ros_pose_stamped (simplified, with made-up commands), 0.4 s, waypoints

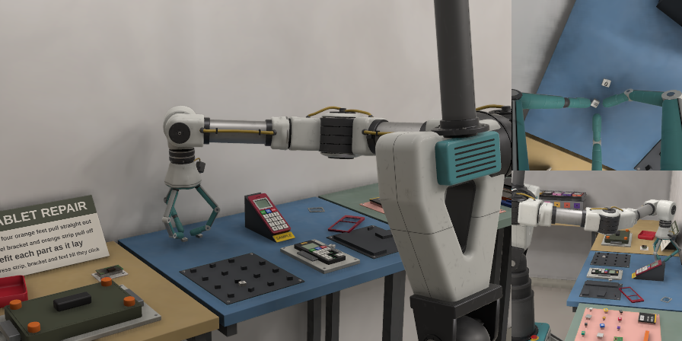R 730 80 -8, -1 0 -100, -100 7 1, 23, tips 0 -18 168, 16 9 168, -15 9 168. Base. Camera -651 942 608, 76 -59 -26, -62 -79 -1
pose: {position: {x: 0.7298, y: 0.0799, z: -0.0083}, orientation: {x: 0.682, y: -0.732, z: -0.003, w: 0.002}}
gripper: {position: 0.0230}
thumb: {thumb_x: 0.0000, thumb_y: -0.0180, thumb_z: 0.1677}
index: {index_x: 0.0156, index_y: 0.0086, index_z: 0.1677}
middle: {middle_x: -0.0154, middle_y: 0.0092, middle_z: 0.1680}
base: {forward: 0.0000, left: 0.0000, turn_left: 0.000}

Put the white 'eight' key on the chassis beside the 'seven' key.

pose: {position: {x: 0.7314, y: 0.0807, z: -0.0219}, orientation: {x: 0.681, y: -0.733, z: 0.002, w: 0.000}}
gripper: {position: 0.0223}
thumb: {thumb_x: 0.0000, thumb_y: -0.0177, thumb_z: 0.1677}
index: {index_x: 0.0158, index_y: 0.0085, index_z: 0.1676}
middle: {middle_x: -0.0154, middle_y: 0.0093, middle_z: 0.1679}
